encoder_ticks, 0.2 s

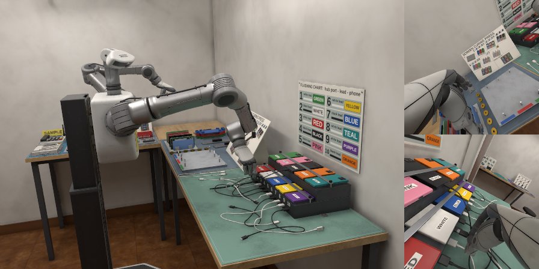R joints 101 36 -119 85 -90 82 -18, 620 -195 67, 15 0 -99, -6 -100 -1, 0, tips 19 44 122, 19 59 124, 7 49 68, -11 46 61. L joints 77 139 -73 129 -70 52 -169, 356 449 333, 0 0 -100, -100 0 0, 104, tips 9 10 133, 25 -112 135, 6 -113 135, -11 -113 131. Torso joints 712. Base. Camera 86 -1536 633, 22 95 -24, 97 -24 -5
3197,2458,694,3015,1020,2976,1841,0,19,44,122,19,59,124,7,49,68,-11,46,61,2929,3627,1221,3514,1249,2638,120,104,9,10,133,25,-112,135,6,-113,135,-11,-113,131,712,0,0,2048

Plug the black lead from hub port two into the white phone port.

3197,2458,694,3015,1020,2976,1841,0,20,51,119,20,53,120,7,48,68,-11,46,60,2929,3627,1221,3515,1249,2638,119,104,9,10,133,25,-112,135,6,-113,135,-11,-113,131,712,0,0,2048
